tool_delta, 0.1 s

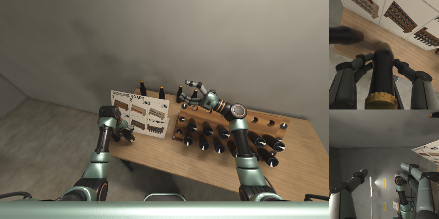R 96 392 424, -88 -15 45, -13 99 9, 73, tips 0 -45 146, 12 45 147, -12 45 147. L -242 698 365, 7 99 8, 99 -8 15, 42, tips 0 29 145, 12 -30 146, -12 -30 146. Base. Head 0 52. Camera 862, 0 78 62, 100 0 0

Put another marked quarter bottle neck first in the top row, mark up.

R500503503498499502501t500500500i500500500m500500500 L519535466485514523485t500468486i500527491m500527492 B500500500 E499500
